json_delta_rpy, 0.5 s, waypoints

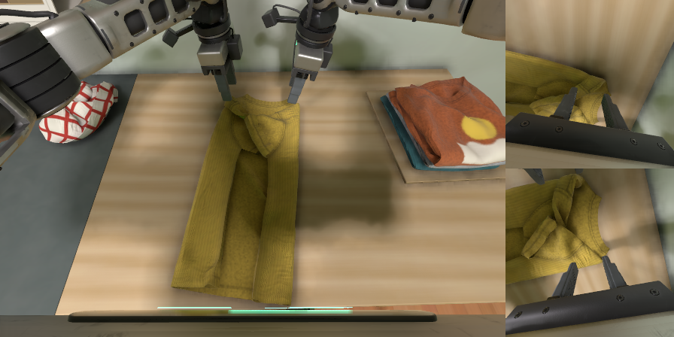R 558 -94 875, 2 13 -99, 99 -15 0, 46. L 569 54 874, -2 -14 -99, 99 -15 0, 46. Base. Head 0 58. Camera 108 0 1255, 53 0 -85, 0 -100 0

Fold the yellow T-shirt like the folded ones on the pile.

{"right": {"position": {"x": 7.4, "y": -13.6, "z": -40.0}, "rotation": {"roll": 1.8, "pitch": 2.4, "yaw": 0.1}}, "left": {"position": {"x": 13.7, "y": -9.1, "z": -39.7}, "rotation": {"roll": -0.5, "pitch": 2.9, "yaw": 0.0}}}
